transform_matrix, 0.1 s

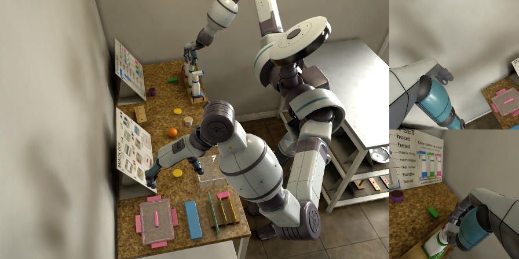R 397 -700 224, 3 -1 -100, 43 -90 2, 18, tips 21 37 153, 35 74 155, 9 77 154. L 664 447 634, 0 0 -100, -100 0 0, 119, tips 21 14 152, 30 -130 154, 6 -130 154. Base. Camera 703 981 1398, -12 -67 -73, -98 21 -3
right matrix: 0.902 0.430 0.026 0.397 0.430 -0.903 -0.007 -0.700 0.021 0.018 -1.000 0.224; gripper: 0.018; thumb: 0.021 0.037 0.153; index: 0.035 0.074 0.155; middle: 0.009 0.077 0.154
left matrix: -0.001 -1.000 -0.001 0.664 -1.000 0.001 0.001 0.447 -0.001 0.001 -1.000 0.634; gripper: 0.119; thumb: 0.021 0.014 0.152; index: 0.030 -0.130 0.154; middle: 0.006 -0.130 0.154
base: 0.000 0.000 0.000

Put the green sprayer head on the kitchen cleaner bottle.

right matrix: 0.903 0.430 0.027 0.397 0.430 -0.903 -0.007 -0.700 0.021 0.018 -1.000 0.223; gripper: 0.020; thumb: 0.021 0.036 0.152; index: 0.036 0.075 0.155; middle: 0.009 0.078 0.154
left matrix: -0.001 -1.000 -0.002 0.664 -1.000 0.001 0.001 0.447 -0.001 0.002 -1.000 0.634
